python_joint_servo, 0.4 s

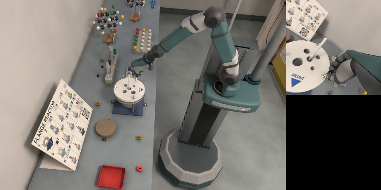R joints 98 24 119 -1 0, 4 -525 205, 0 0 -100, -13 -99 0, 11, tips 15 32 124, 21 58 126, 4 58 125. Torso joints 700. Base. Camera 1023 -317 1173, -66 -10 -74, -21 98 5
arm.servo_j([1.705, 0.427, 2.085, -0.018, -0.004])
arm.gripper.move(0.011)
arm.move_thumb(0.015, 0.032, 0.124)
arm.move_index(0.021, 0.058, 0.126)
arm.move_middle(0.004, 0.058, 0.125)
torso.move(0.700)
base.move(0.000, 0.000, 0.000)

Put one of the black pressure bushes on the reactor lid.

arm.servo_j([1.707, 0.464, 2.086, -0.058, -0.006])
arm.gripper.move(0.000)
arm.move_thumb(0.016, 0.035, 0.123)
arm.move_index(0.021, 0.055, 0.125)
arm.move_middle(0.004, 0.057, 0.124)
